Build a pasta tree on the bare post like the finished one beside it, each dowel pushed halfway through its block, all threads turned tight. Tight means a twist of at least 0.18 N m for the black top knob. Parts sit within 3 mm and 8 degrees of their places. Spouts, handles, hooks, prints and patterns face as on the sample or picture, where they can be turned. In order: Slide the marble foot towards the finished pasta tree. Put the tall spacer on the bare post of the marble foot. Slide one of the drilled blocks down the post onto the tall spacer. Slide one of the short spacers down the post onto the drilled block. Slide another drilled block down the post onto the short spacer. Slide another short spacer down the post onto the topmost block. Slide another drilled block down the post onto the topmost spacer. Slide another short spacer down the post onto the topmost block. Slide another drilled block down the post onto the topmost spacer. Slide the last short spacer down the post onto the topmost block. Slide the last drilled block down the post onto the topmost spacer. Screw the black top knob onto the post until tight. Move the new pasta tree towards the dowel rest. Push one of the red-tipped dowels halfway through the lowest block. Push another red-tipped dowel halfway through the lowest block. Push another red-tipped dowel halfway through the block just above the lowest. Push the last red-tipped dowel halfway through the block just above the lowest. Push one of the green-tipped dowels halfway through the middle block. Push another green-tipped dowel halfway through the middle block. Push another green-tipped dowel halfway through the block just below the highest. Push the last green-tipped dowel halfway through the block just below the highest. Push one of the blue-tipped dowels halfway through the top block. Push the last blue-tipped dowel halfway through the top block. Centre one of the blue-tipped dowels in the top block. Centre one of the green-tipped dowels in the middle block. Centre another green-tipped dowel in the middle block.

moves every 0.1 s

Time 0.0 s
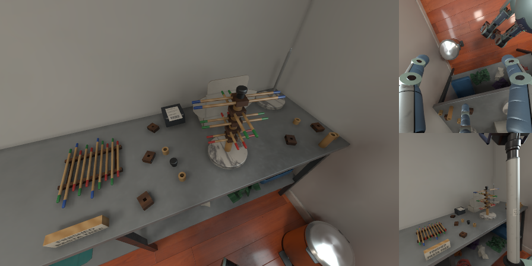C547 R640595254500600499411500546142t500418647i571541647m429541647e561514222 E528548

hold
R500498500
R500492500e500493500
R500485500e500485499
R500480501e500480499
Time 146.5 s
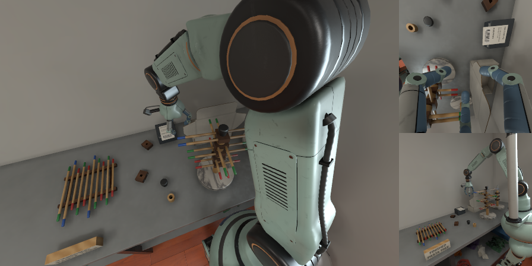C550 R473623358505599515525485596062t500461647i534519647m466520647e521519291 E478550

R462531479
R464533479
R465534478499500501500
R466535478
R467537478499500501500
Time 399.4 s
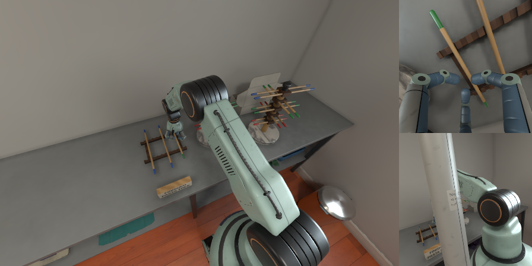C550 R465682389500600500418500557023t500480633i517510633m483510632e502564330 E478550

R499512505501505500500
R499505502
R500501501
R500500500500500500500
hold
R500500500
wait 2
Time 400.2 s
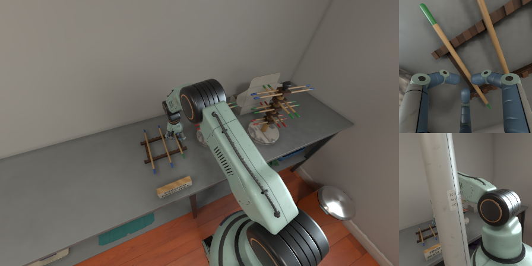C550 R465684390500600500420500559023t500480633i517510633m483510632e501568331 E478550

R501506500
R501512499
R501515499500500499500
R501514500
R500512500
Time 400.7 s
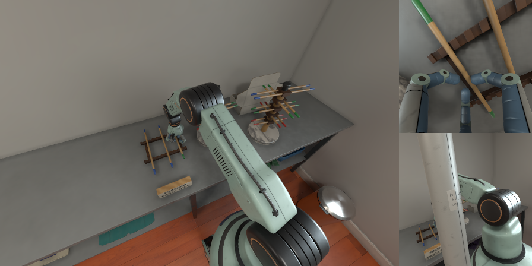C550 R466690390501600500420500559023t500480633i517510633m483510632e500571333 E478550

R500511500
R500507500
hold
hold
Rt500506500i496498500m504498500
hold
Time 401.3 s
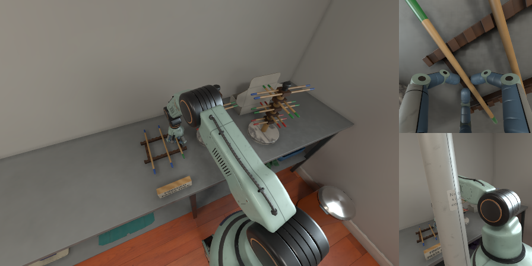C550 R466693390501600500420500559021t500482633i516509633m484510632e500574333 E478550

Rt500505500i495498500m504497500
Rt500504500i500500499m504497500
Rt500504499i501500499m504497500
Rt500505499m504498500
Rt500500499m505498500
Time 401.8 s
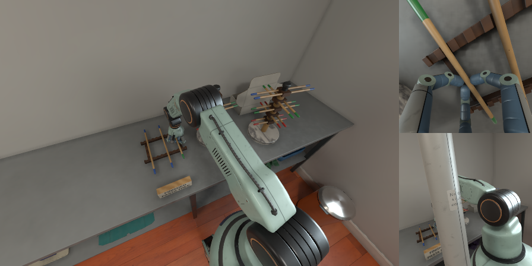C550 R466693390501600500420500559011t500489633i516509633m490505633e500573333 E478550

Rt500498500m505498500
Ri499500500m505498500
Rt500501500i499500499m501500499
Rt500503499i496498498m503499497
Rt500504498i493497496m505498495
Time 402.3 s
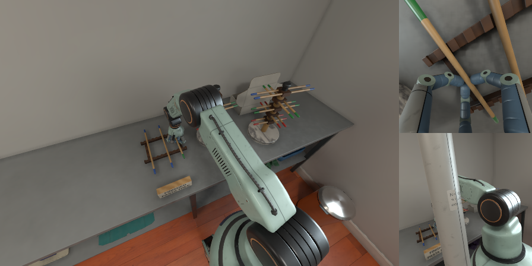C550 R466693390501600500420500559009t500489632i516509633m493504633e500573333 E478550

Rt500503498
Ri494497497m505498497
Rt500502499
hold
hold
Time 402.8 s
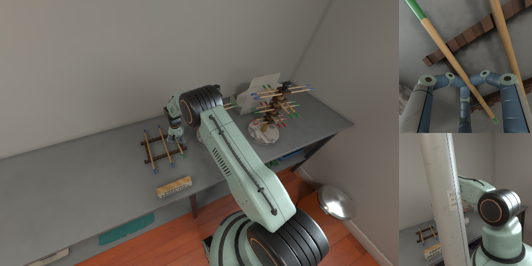C550 R466693390501600500420500559007t500490631i515508632m494502632e500573333 E478550

R500492500
R501483499
R502476496
R503473491
R505466484
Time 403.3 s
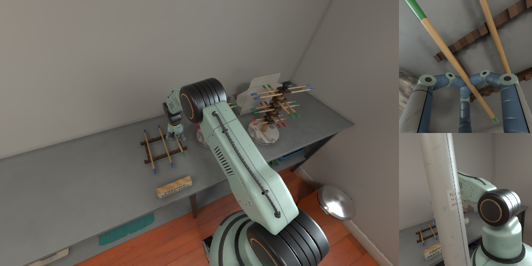C550 R466683388500600500420500559007t500490632i515508632m494502632e501565330 E478550

R508459478500500499500
R511456475
R513458474500500499500
R515459472500500498500
R517461471
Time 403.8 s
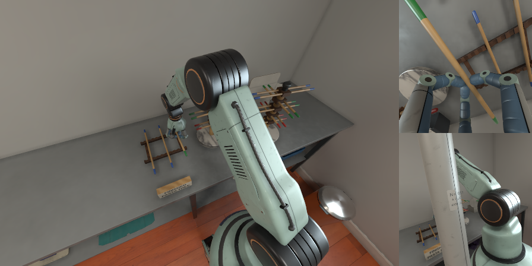C550 R472661374502600502419500559007t500490632i515508632m494502632e508543317 E478550

R521462472499501498500
R525463475500501498500
R529463477
R532464479500500498500
R535467483500500497500
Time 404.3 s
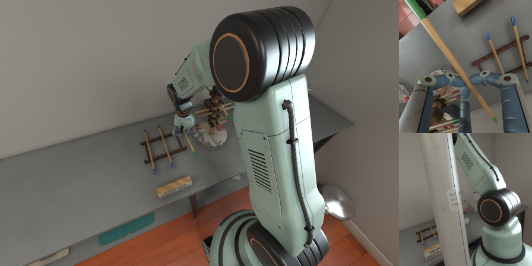C550 R487641361504600503420502560007t500490632i515508632m494502632e520525301 E478550

R539471486500501497500
R544477490500501497500
R548482494500501497500
R550489498501501496500
R550494502501501496500
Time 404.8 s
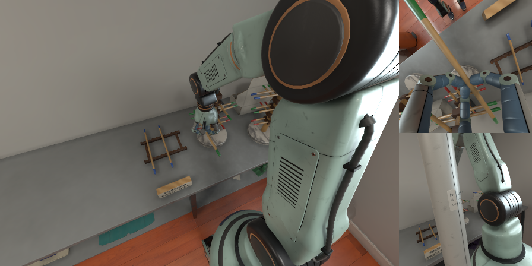C550 R511629357509600504421504561007t500490632i515508632m494502632e533516289 E478550

R549497506501501495500
R547499508501501495500
R536500508501501496500
R524500506501501497500
R513500504501500498500
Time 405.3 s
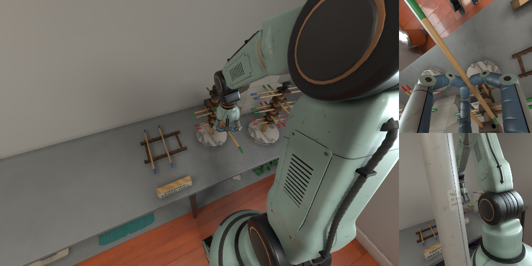C550 R532628360515599506422508562007t500490632i515508632m494502632e538515287 E478550

R505500502
R502500501
hold
hold
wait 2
R500501502
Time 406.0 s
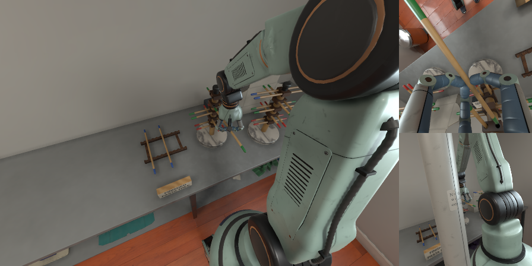C550 R534628360516599506422508562007t500490632i515508632m494502632e538515288 E478550

R501501507501499500500
R501501510502498500500
R499500510
R497500509
R496500510
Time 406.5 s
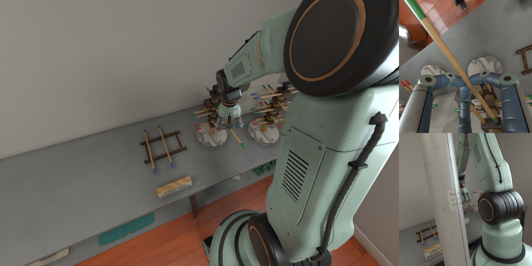C550 R533629365516598508421508561007t500490632i515508632m494502632e538516290 E478550

R495500512
R494500513
R496500511
R498500505
hold
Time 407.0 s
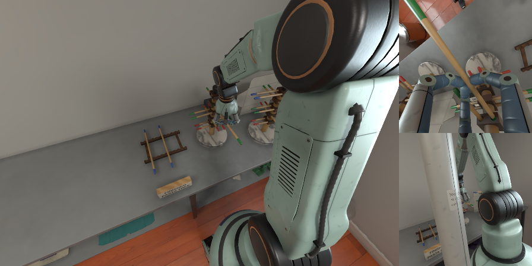C550 R531629370516598508421508561007t500490632i515508632m494502632e536518295 E478550

hold
hold
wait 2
R499500503
R497500509
R494500515
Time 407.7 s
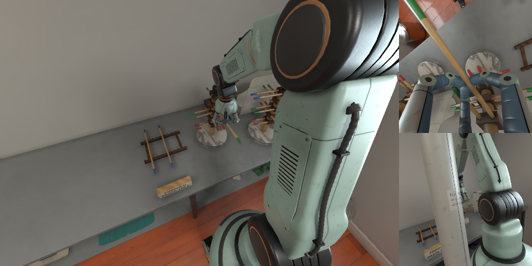C550 R531629372516598508421507561007t500490632i515508632m494502632e536519296 E478550

R491500520500499501500
R491500520
R493501517
R495500511501500500500
hold
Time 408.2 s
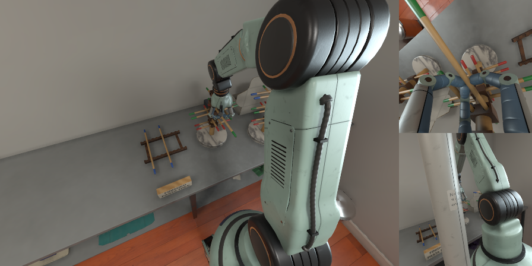C550 R527629381515599509421507560006t500490632i515508632m494502632e534522303 E478550

R499500501
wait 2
Rm503500498
Rt500498499i497499498m498502499
Rt500494501i499500500m493506501
Rt500492501i500501500m491507501
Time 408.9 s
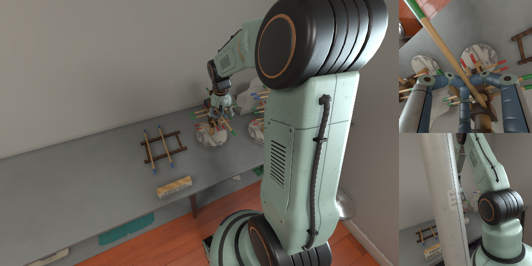C550 R526629381515598509421506560010t500488631i515508632m491504631e534522303 E478550

Rt500493501i501501500m492506501
Rm495504501
Rt500499500m499501500
hold
hold
hold
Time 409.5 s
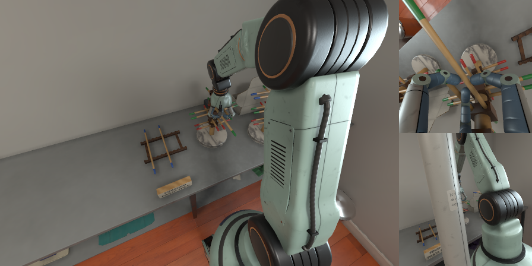C550 R526629381515598509421506560021t500481632i516509632m484509632e534522303 E478550

R501492495500501500500t500501501
R503486488500503500500
R507489476501508501500
R512496466502514501500
R516500462502518501500t500500499
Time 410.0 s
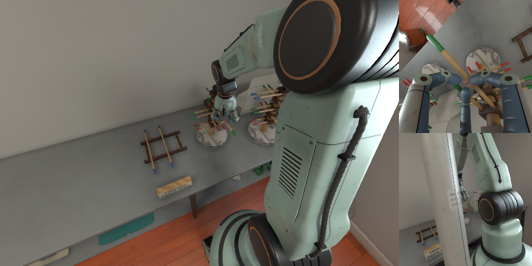C550 R530625369515598509431504572020t500482633i516509632m484509632e536518293 E478550

R516501461501519501500
R516502461501518501500
R516503462502517501500
R514507468501514501500
R511511476500511501500
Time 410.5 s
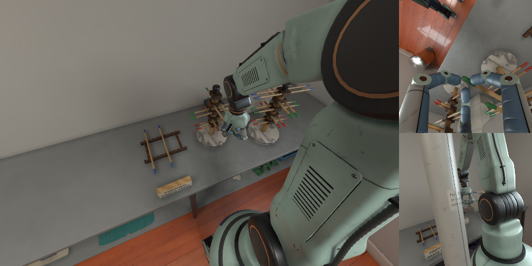C550 R539627350515599508456500590020t500482632i516509632m484509632e541512278 E478550

R505511493500506500500
R499508507
R495504513
R493501516
R491499521
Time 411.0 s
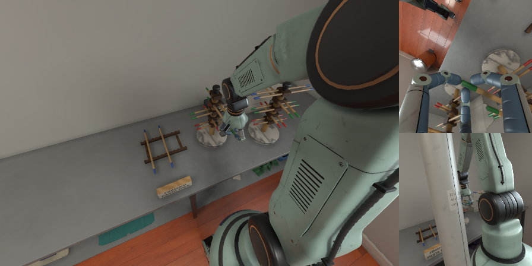C550 R537630355516598507459500591020t500482632i516509632m484509632e540513283 E478550

R488499526
R487499528
R487498527
R489497524
R491497521
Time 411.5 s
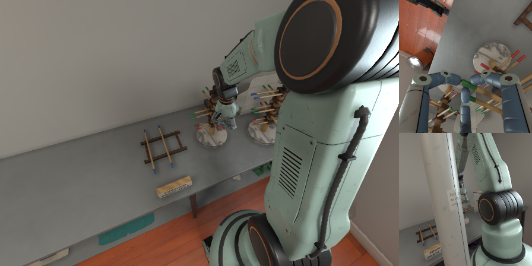C550 R531629368516598507459500591020t500482632i516509632m485509632e537517293 E478550

R493499515
R496499509
R498500504
hold
hold
hold
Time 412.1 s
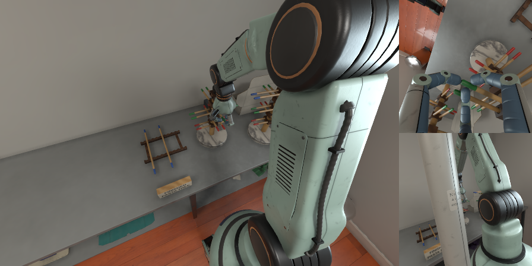C550 R529629372516598507459500591020t500482632i516509632m485509632e535519297 E478550

R499491498t500498500i501501500m498501500
R495482495500499501500
R482482492499495502500
R468488490497491502500
R458499491496487503500
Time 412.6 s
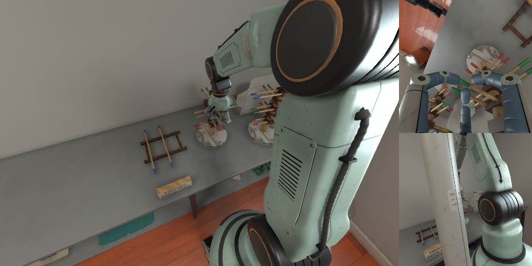C550 R521622369513599506452501588023t500480632i517510632m483510632e534517292 E478550

R453510493496486504500
R452518494496486504500
R453521495497487504500
R453525497498489504500
R455527500498492503500
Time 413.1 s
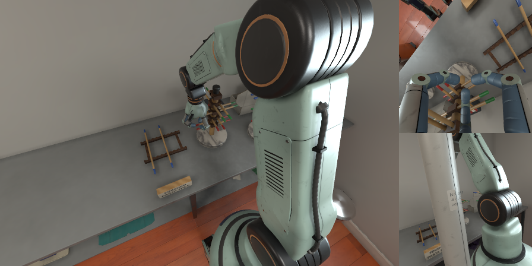C550 R496631366506600503432502573024t500480632i517510632m483510632e525522299 E478550

R457530502499494502500
R459532505500497502500
R462534508
R465537510
R467539512
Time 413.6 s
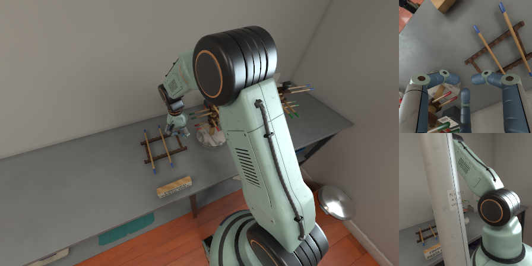C550 R474649369504600502428502570024t500480632i517510632m483510632e511535310 E478550

R468539514500499501500
R468539515500498501500
R469539515500496502500
R470539515500494503500
R471537515500493503500
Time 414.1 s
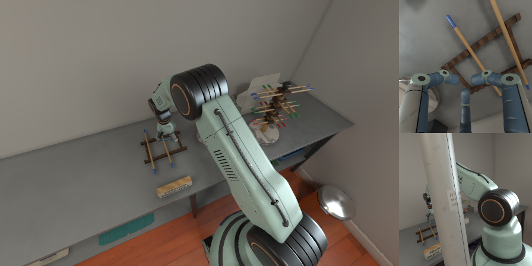C550 R457671376503600501424502565024t500480632i517510632m483510632e498555321 E478550

R478528512500494502500
R486519508500495502500
R492510505500497502500
R497504502
hold
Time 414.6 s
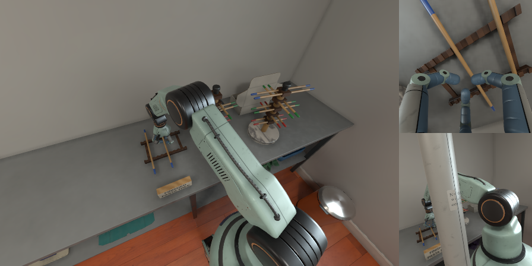C550 R449680380500600500420500560024t500480632i517510632m483510632e493566325 E478550

hold
hold
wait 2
R498507503
R497513505500499500500
R497517506
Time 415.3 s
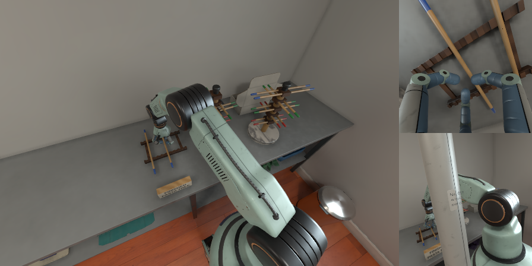C550 R448683381500600500419500559024t500480632i517510632m483510632e493569326 E478550

R496517506
R497516504
R499515502
R500513501
R500511500
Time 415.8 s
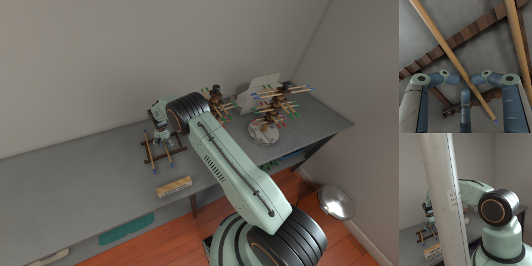C550 R447691383500600500419500559024t500480632i517510632m483510632e491577328 E478550

R500506500
hold
hold
Rt500505500i496497500m504498500
hold
Rt500505500i496497500m504498500
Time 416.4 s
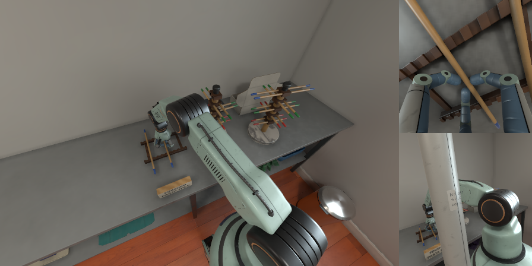C550 R447693383500600500419500559017t500484632i514508633m485509632e491578328 E478550

Rt500504500i496498500m504498500
Rt500498500i500500499m504498500
R500501500i500500499m504497500
Rt500498500m505497500
Rm501500500
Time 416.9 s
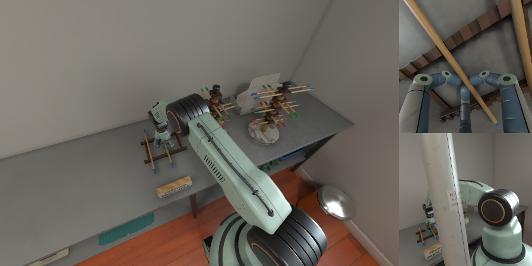C550 R447693383500600500419500559014t500483633i514508633m489505633e491578329 E478550

Rt500503499i496498498m503499498
Rt500505497i493496496m505498495
Rt500504498m505498496
hold
hold
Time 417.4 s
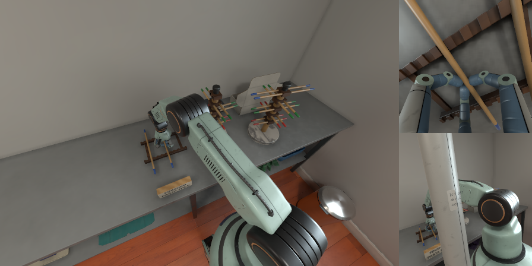C550 R447693383500600500419500559009t500487631i513507632m491503631e491578329 E478550

hold
R500491500
R500482500500501500500
R502475500499504500500
R503471500499507499500
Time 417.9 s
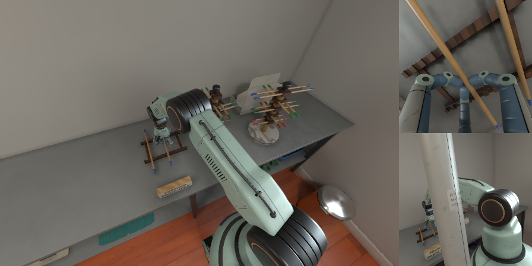C550 R448685383500600499422500562009t500487631i513507632m491503631e492573328 E478550

R505466501499512499500
R506464502498516499500
R508463502498518499500
R509464503498518499500m503501498
R509466503498518499500
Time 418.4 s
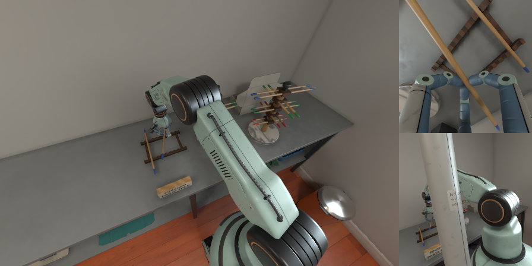C550 R452666384501600497444503583009t500487631i513507632m491503631e496562325 E478550

R509468503498518499500
R509469502498518498500
R509470503498518498500
R509471503498518498500m503501499
R509473502498518498500
